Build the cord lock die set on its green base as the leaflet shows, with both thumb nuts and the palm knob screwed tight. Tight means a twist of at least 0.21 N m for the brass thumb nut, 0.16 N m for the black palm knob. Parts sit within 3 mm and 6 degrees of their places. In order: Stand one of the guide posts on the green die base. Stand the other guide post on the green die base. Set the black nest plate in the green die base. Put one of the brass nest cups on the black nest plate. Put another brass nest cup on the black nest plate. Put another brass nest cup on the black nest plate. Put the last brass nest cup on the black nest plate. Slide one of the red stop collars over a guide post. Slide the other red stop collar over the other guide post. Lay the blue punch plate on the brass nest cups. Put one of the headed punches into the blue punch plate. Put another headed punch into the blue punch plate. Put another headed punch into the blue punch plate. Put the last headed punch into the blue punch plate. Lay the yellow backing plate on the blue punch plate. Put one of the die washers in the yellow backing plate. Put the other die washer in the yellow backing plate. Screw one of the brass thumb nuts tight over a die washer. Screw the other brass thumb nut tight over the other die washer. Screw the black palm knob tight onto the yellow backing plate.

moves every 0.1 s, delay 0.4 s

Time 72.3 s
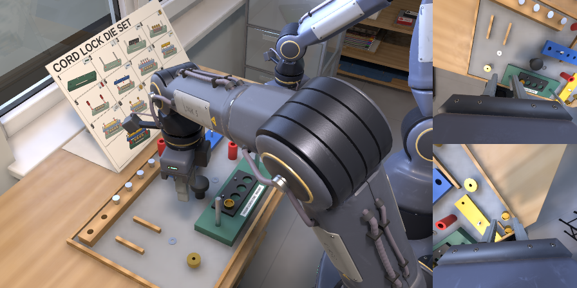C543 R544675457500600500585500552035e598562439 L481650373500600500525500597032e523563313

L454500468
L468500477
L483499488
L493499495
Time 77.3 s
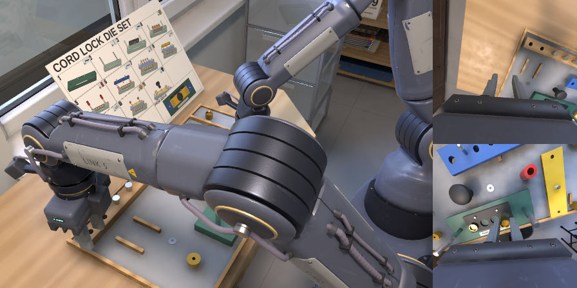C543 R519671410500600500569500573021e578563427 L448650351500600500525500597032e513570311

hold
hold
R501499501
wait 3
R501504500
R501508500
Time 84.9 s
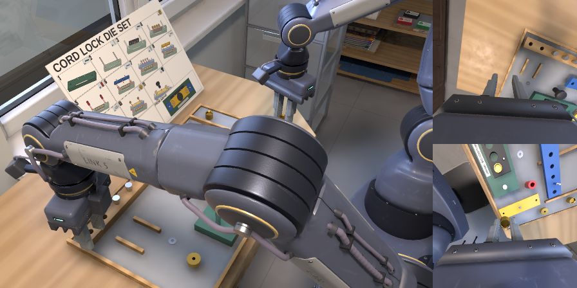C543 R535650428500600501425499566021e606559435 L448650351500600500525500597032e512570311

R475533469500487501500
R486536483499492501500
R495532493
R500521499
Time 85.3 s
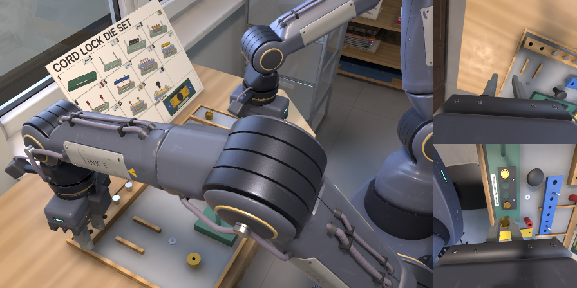C543 R519656409501600500409500542021e585563434 L448650351500600500525500597032e513570311

R501511500
R501505501
hold
hold
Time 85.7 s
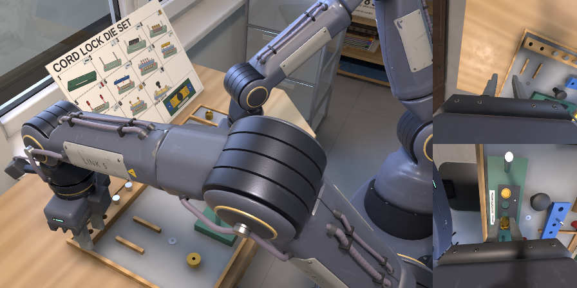C543 R515669404500600500407500536021e574567433 L448650351500600500525500597032e513570311

hold
R502503500
R502508500500499500500
R502510500
R501509500
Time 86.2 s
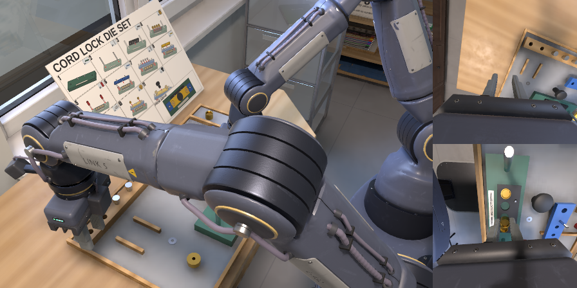C543 R515670404500600500407500536021e573567433 L448650351500600500525500597032e513570311

R501508500
R501507500
R501506500
R501504500
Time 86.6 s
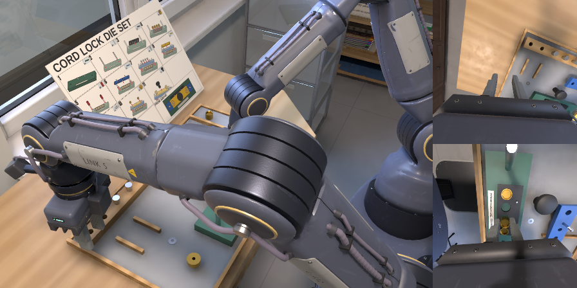C543 R515674404500600500406500535021e571568433 L448650351500600500525500597032e513570311

hold
hold
R501500501500500500515
R501500501500500500511
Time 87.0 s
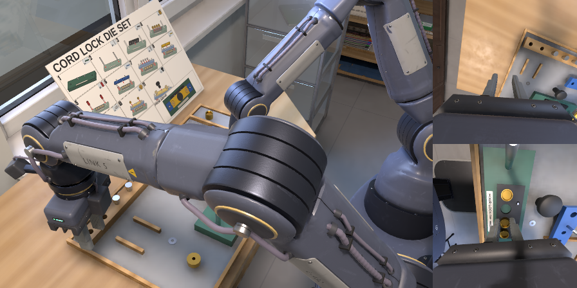C543 R515677404500600500406500535021e570569433 L448650351500600500525500597032e513570311

hold
R501500500
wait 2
R501495500
R501488500
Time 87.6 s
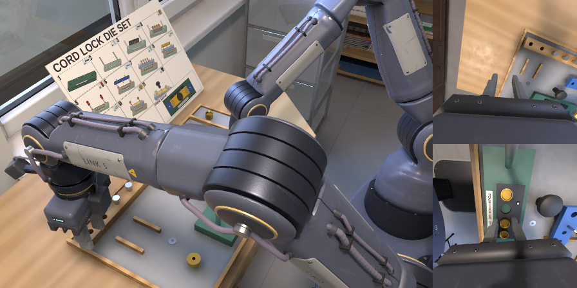C543 R515677404500600500406500535032e570569433 L448650351500600500525500597032e513570311

R500484503500501500503
R499485508
R496489522500503500500
R490494539500506500500
R487498553500509500500
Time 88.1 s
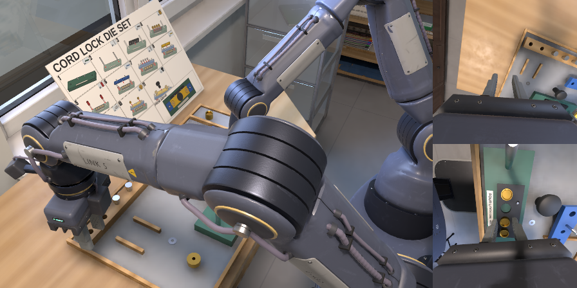C543 R515674404500600500406500535032e572568433 L448650351500600500525500597032e513570311

R484500561500510500500
R484500565501510500500
R484500565501510500500
R484499565500510501500
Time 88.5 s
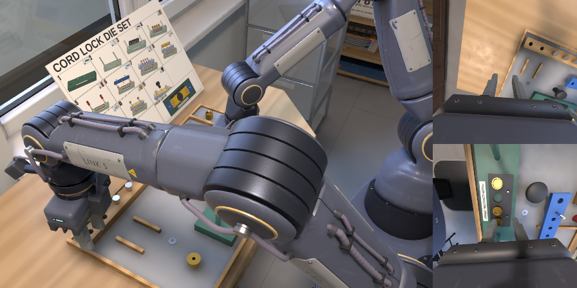C543 R512670416500600500409500541035e575569438 L448650351500600500525500597032e513570311

R484499564500510501500
R484499562501509500500
R484500561501509500500
R487503552500508501500
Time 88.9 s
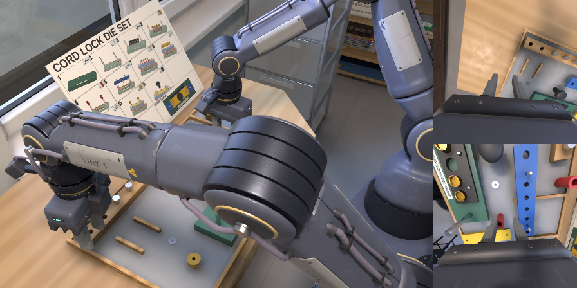C543 R505670443500600500416500554035e573574446 L448650351500600500525500597032e513570311

R491508535500506501500
R495511519501504500500
R498512507
R500508501
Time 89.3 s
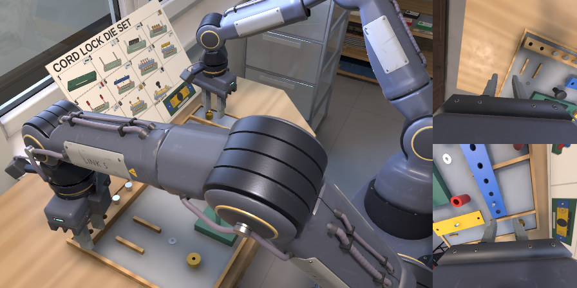C543 R498670470500600500424500565035e568583453 L448650351500600500525500597032e513570311

hold
R501500499
hold
hold
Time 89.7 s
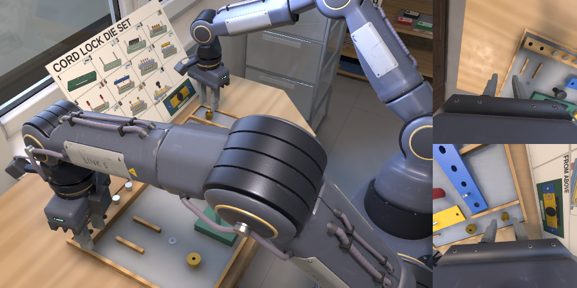C543 R496675477500600500427500569035e565587455 L448650351500600500525500597032e513570311

hold
R501502500
R501505500
R501511500
R501515500
R501513500
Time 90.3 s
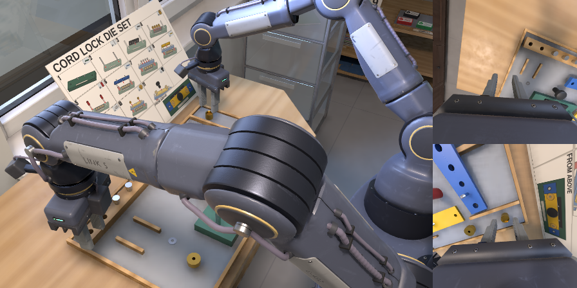C543 R496676477500600500427500569035e565587455 L448650351500600500525500597032e513570311

R501507500
hold
R501500500
R501500500500500501465
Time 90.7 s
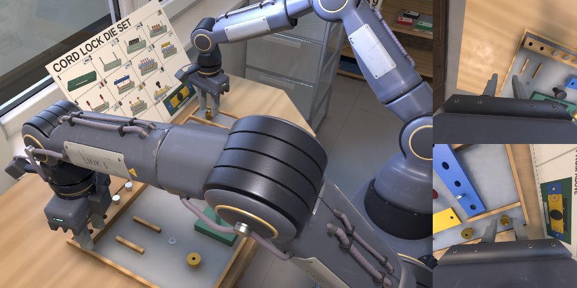C543 R496681477500600500427500569035e564590456 L448650351500600500525500597032e513570311

hold
hold
hold
hold
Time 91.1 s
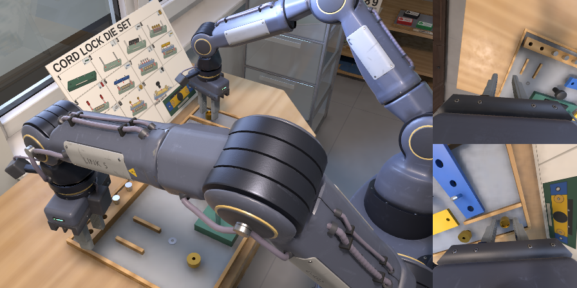C543 R496682477500600500427500569035e564590456 L448650351500600500525500597032e513570311

hold
hold
hold
R501493500
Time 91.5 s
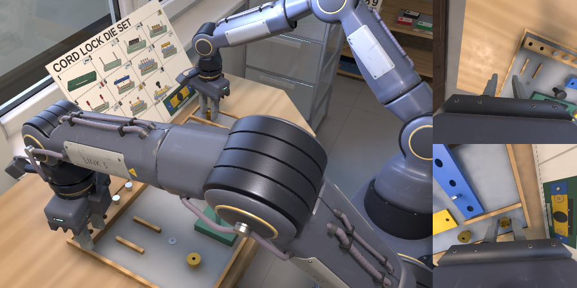C543 R496682477499600500427499569021e564590456 L448650351500600500525500597032e513570311

R501484499
R502470496
R503461491
R506466476
R508477460
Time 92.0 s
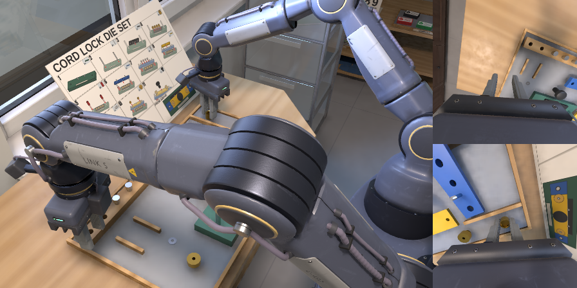C543 R496681477499600500427499569021e565589456 L448650351500600500525500597032e513570311

R511487447
R512495441
R513499438
R514500437
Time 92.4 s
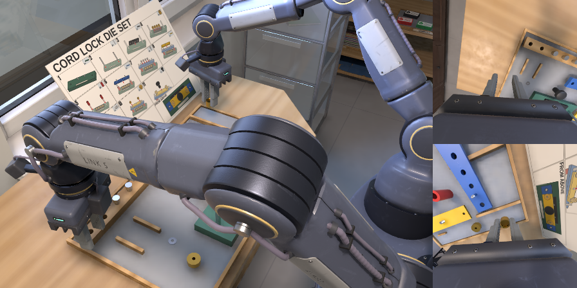C543 R497667470499600500427499569021e570580451 L448650351500600500525500597032e513570311

R514499438
R513499438
R513499437
R513499439
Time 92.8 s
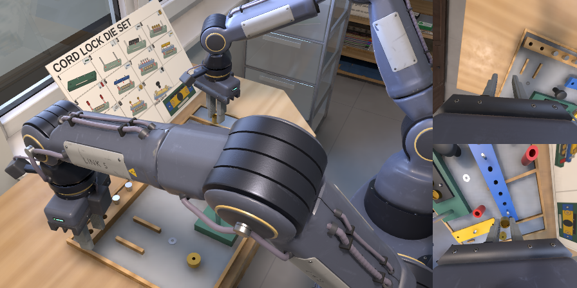C543 R502665445499600501427499569021e574572442 L448650351500600500525500597032e513570311

R513499442
R512501446
R509505459
R505510476
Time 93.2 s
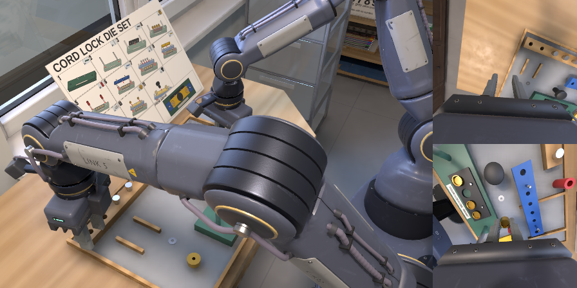C543 R508665419499600501427499569021e574567433 L448650351500600500525500597032e513570311

R503511490
R502509498
R501505500
hold
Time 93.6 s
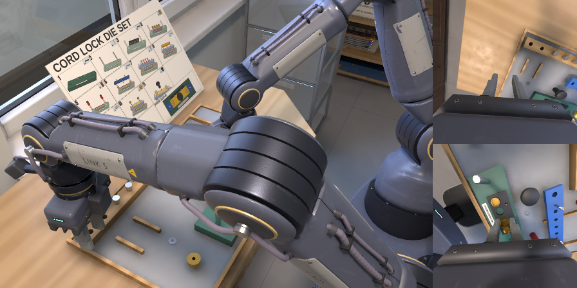C543 R511667399499600501427499569021e571566427 L448650351500600500525500597032e513570311

hold
hold
R501503501
R500508501500499500500
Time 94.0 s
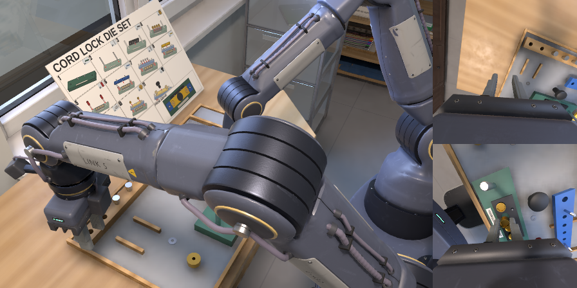C543 R512670397500600500427500569021e570567426 L448650351500600500525500597032e513570311

R500510501
R501509501
R501508500
R501506500
R501505500
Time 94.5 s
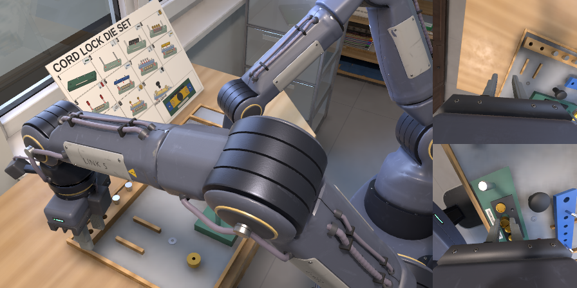C543 R512673398500600500427500568021e568568426 L448650351500600500525500597032e513570311

R501504500
hold
hold
R501500500500500500514
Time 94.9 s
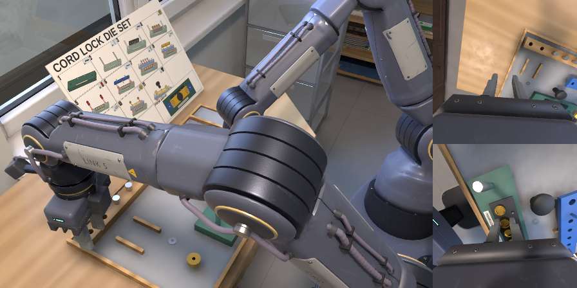C543 R512676398500600500427500568021e566569426 L448650351500600500525500597032e513570311

R501500500500500500511
hold
hold
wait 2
R501498500
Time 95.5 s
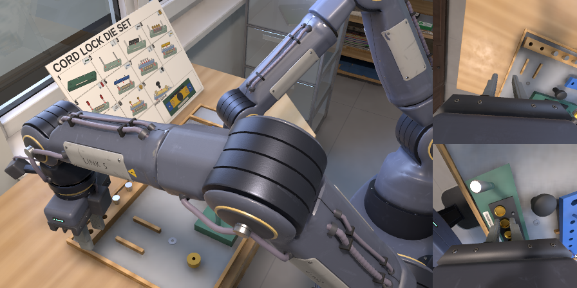C543 R512677398500600500427500568025e566569426 L448650351500600500525500597032e513570311

R501493500
R501486501500500500505
R501475504
R501468510
R501474525
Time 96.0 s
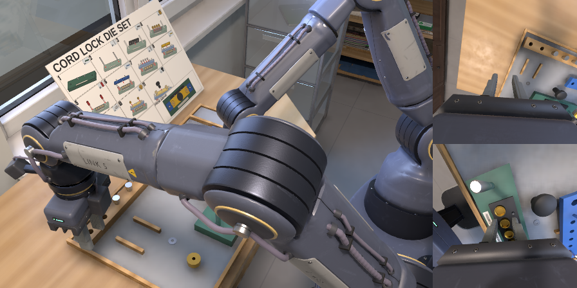C543 R512676398500600500427500568032e567569426 L448650351500600500525500597032e513570311

R501485540
R500494552
R500498558
R501500558
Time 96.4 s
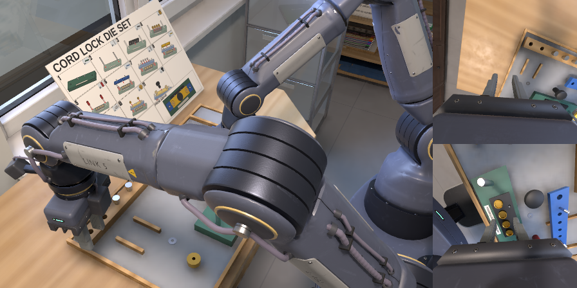C543 R511665403500600500427500568037e574566429 L448650351500600500525500597032e513570311

R501501553
R501506539
R501510523
R501511509
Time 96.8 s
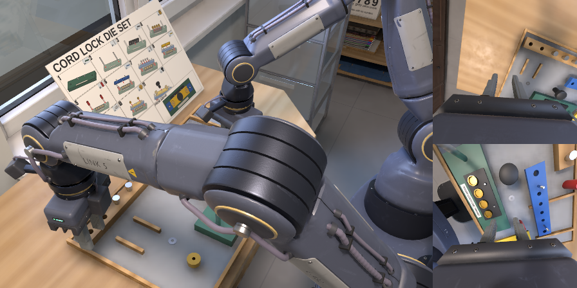C543 R511664426500600500427500568037e579567437 L448650351500600500525500597032e513570311

R500509503
R501506500
hold
hold
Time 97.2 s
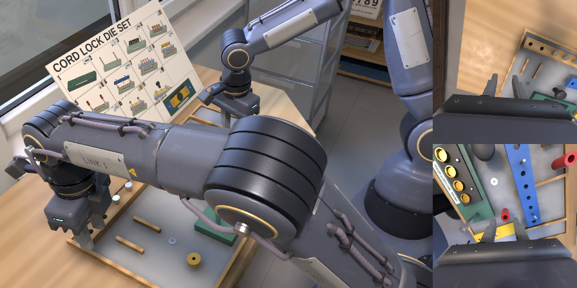C543 R511667437500600500427500568037e579569441 L448650351500600500525500597032e513570311

hold
R501502499
R501507499
R501515499
R501520500
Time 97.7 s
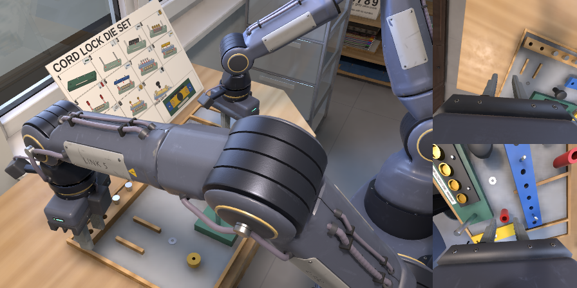C543 R511669437500600500427500568037e578569441 L448650351500600500525500597032e513570311

R501517500
R501511499
R501504499
hold
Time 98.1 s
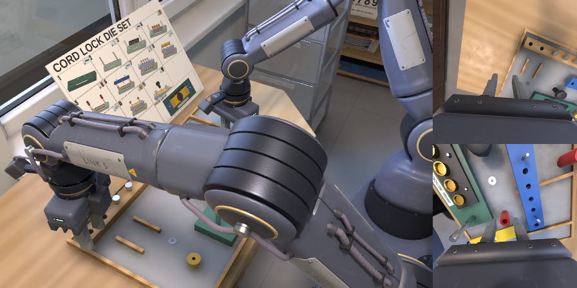C543 R511675437500600500427500568037e575571442 L448650351500600500525500597032e513570311

hold
R501499500499500500463
hold
hold
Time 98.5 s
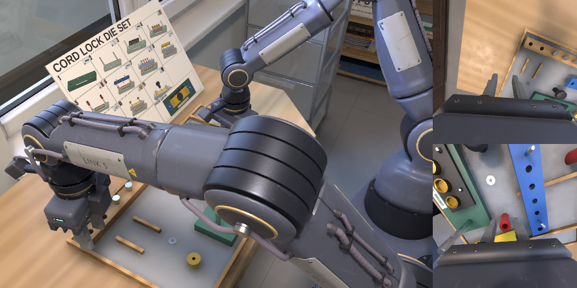C543 R511678437500600500427500568037e574572442 L448650351500600500525500597032e513570311

hold
hold
hold
hold
hold
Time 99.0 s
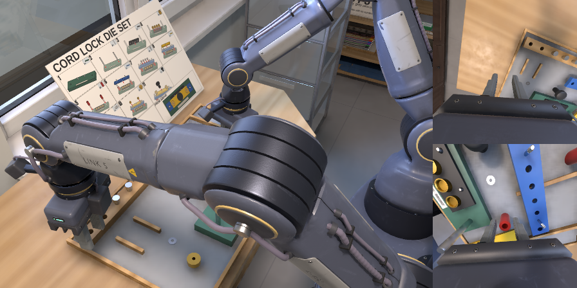C543 R511678437500600499427501568030e574572443 L448650351500600500525500597032e513570311

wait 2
R501495500
R501487500
R501471499
R503456497
R510444490
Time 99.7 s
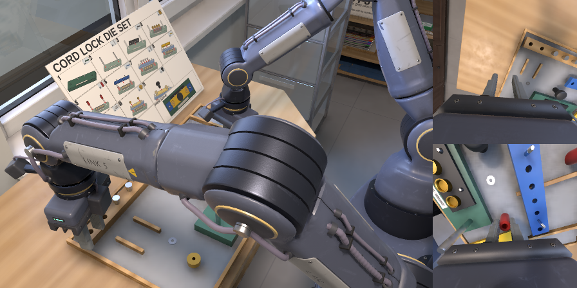C543 R511677437500600499427501568022e574572443 L448650351500600500525500597032e513570311

R519441481500501500500
R527446472
R530459468
R524479474
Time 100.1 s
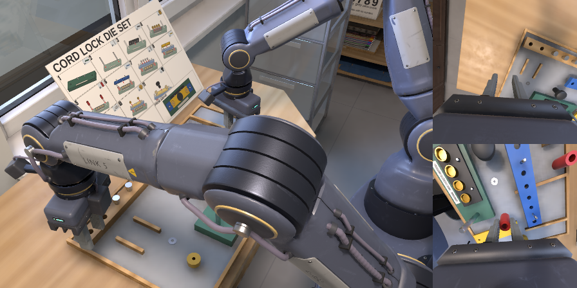C543 R513661435500600499427500568022e583566440 L448650351500600500525500597032e513570311

R516498483
R508509493
R503509498
R501505500
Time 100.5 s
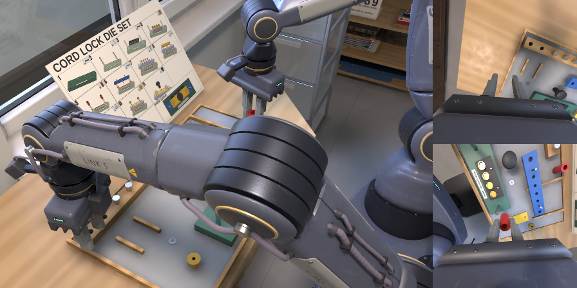C543 R523643424499600500427499569022e598560435 L449650351500600500525500597032e513570311

hold
hold
R501504500
R501509500
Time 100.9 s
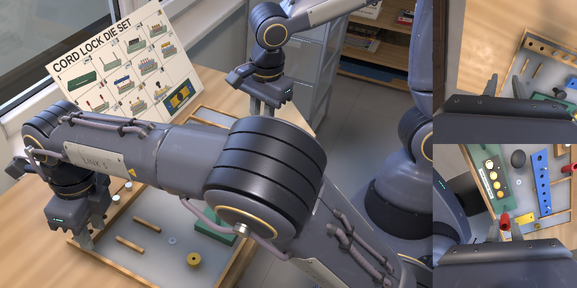C543 R525647422500600499427500569022e598560435 L448650351500600500525500597032e513570311

R501511500
R501510499
R501508499
R501506500
R501503500
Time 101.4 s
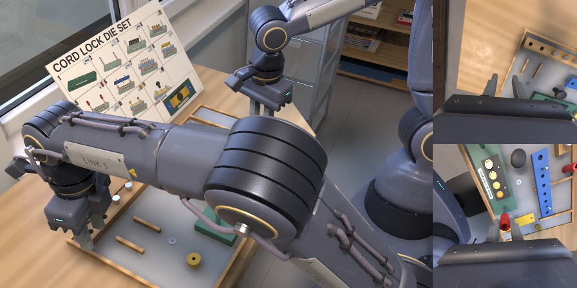C543 R525649422500600499427500569022e596560435 L448650351500600500525500597032e513570311

hold
hold
R501502500
R501505500
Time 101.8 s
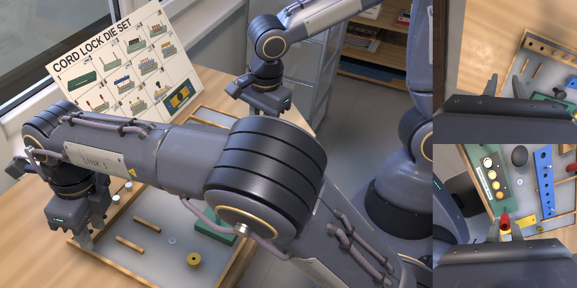C543 R525653422500600499427500569022e595561435 L448650351500600500525500597032e513570311

R501513500
R501521500
R501527500
R501530500
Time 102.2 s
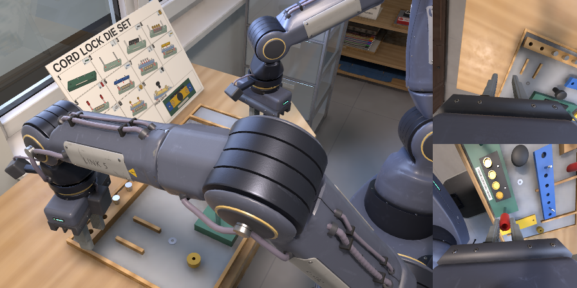C543 R525654422500600499427500569022e595561435 L448650351500600500525500597032e513570311

R501528500
R501524500
R501516500
R501509500501500500514
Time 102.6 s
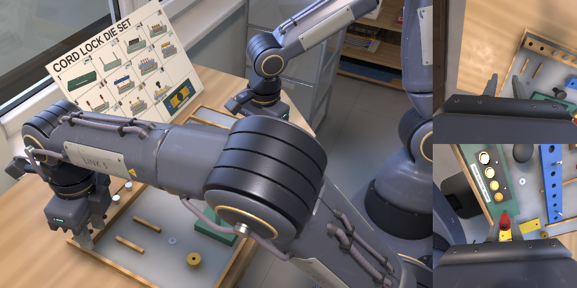C543 R525665422500600499427500569022e589563436 L448650351500600500525500597032e513570311

R501503499501500500512
hold
hold
hold
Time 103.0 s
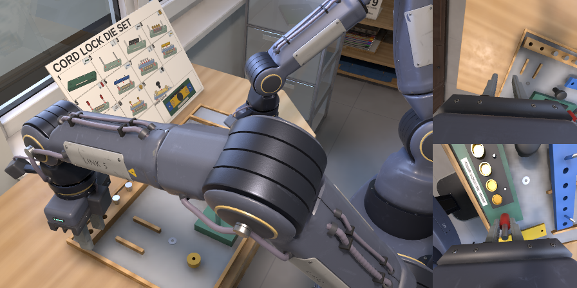C543 R525672422500600500427500569022e584564437 L448650351500600500525500597032e513570311

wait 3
R500492500
R500483500
R501467500
R501456501500500500503
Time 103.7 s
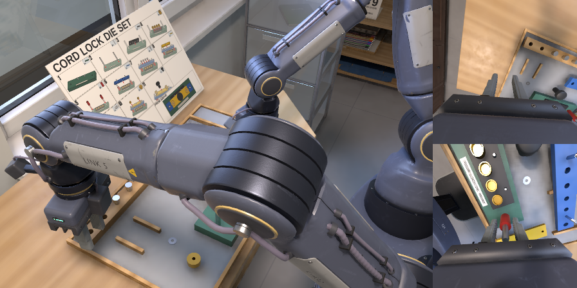C543 R525673422500600500427500569034e584564437 L448650351500600500525500597032e513570311

R497460502
R489472503
R472487508
R456495514
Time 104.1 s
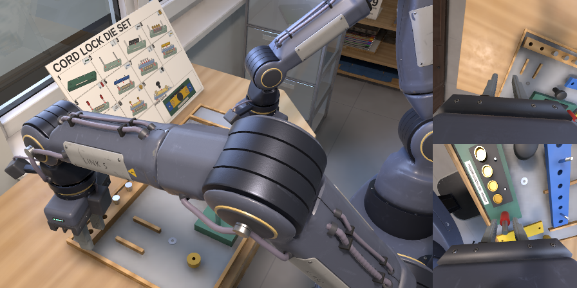C543 R525663422500600500427500569034e591562436 L448650351500600500525500597032e513570311

R445500518
R438500519
R438501519500500501500
R438504520
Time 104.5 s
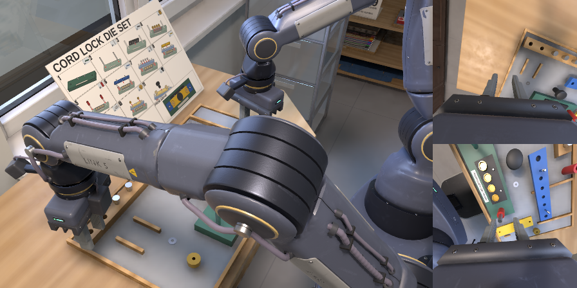C543 R517653424500600500427500569037e585564436 L448650351500600500525500597032e513570311

R438513520
R442524518
R456532514
R472533509
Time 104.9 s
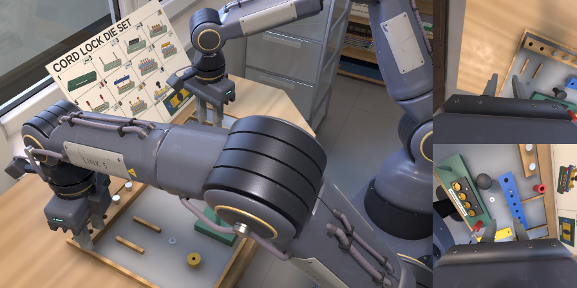C543 R490653432500600500427501569037e563576437 L448650351500600500525500597032e513570311

R487524505
R496514502
hold
hold
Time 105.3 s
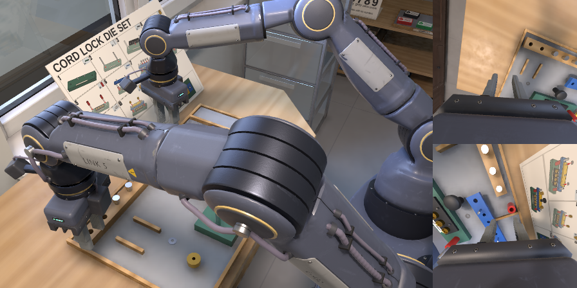C543 R469664439501600500427501569037e545594435 L448650351500600500525500597032e513570311

hold
R501503500
R501508499
R502516500
